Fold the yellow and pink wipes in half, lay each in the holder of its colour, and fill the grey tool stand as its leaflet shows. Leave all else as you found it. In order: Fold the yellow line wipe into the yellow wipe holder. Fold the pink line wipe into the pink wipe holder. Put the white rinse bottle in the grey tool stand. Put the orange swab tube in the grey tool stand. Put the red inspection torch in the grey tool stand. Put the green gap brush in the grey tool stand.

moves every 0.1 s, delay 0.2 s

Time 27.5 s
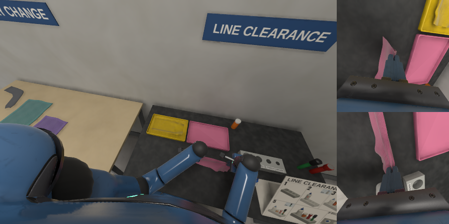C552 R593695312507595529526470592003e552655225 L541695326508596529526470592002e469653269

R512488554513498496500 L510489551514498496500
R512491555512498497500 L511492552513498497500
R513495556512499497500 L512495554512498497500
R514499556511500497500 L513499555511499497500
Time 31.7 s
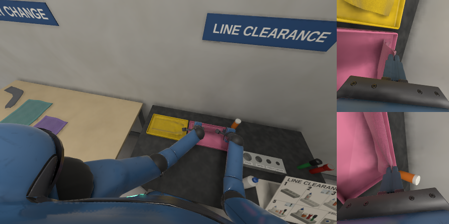C551 R604708365517570569516429568003e564653252 L553708377516571569516429569002e485643287

R496523483 L496523483
R496522485 L496522484
R497521486 L497520486
R498516489 L497517489
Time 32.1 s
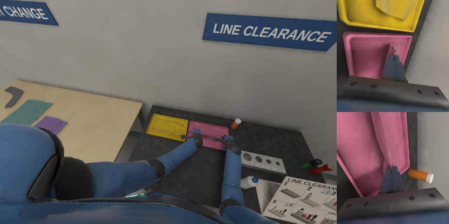C552 R602719356517570569516429568003e562654246 L551719369516571569516429569002e483645283

R499509494 L498510494
R499503498
hold
hold
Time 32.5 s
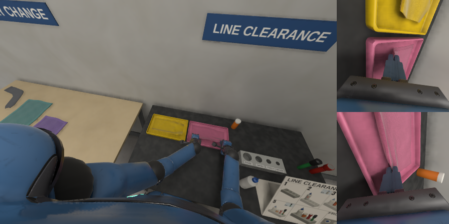C551 R602723354517570569516429568003e561654245 L550723366516571569516429569002e484645283

hold
hold
R500499500 L500498500
hold
L500499499
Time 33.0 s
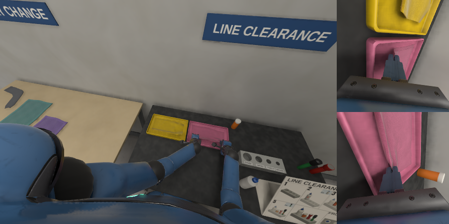C552 R602723354517570569516429568003e561654245 L550723366516571569516429569002e484645282

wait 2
L500500500
R500499499500500500507 L500499499500500500510
R499497498 L500497498500500500508
R499496497500499500515 L499496497500500500516
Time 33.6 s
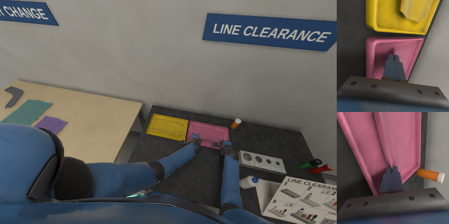C552 R602723353517570569516429568003e561654244 L550723366516571569516429569002e483645282

R499495497 L499495497
R499493495499500501508 L498493493500500500509
R497490490 L497488487
R496485484500500500500 L496482484500500500510
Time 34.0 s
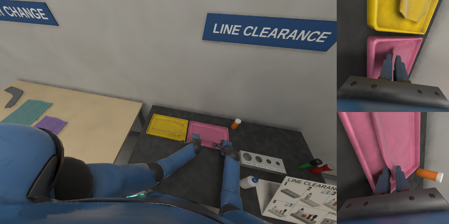C552 R601721352516571569516429569019e560654242 L550721364516571569516429569010e481647280

R495481479 L496479484498500501500
R497478473497500500500 L497475491495500502500
R500475465493501501500 L499468503490500502500
R504475460489501501519 L502463514487499503518
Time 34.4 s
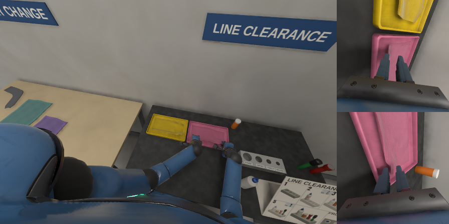C551 R600713343516572567516431570019e556655233 L548711358515574566517432572020e475650275

R508476457487501501500 L504459520485499504500
R510476455486501501540 L503458522484500504523
R509475454486501502540 L503457521484500503500
R509475453486501502540 L502456519485500504510
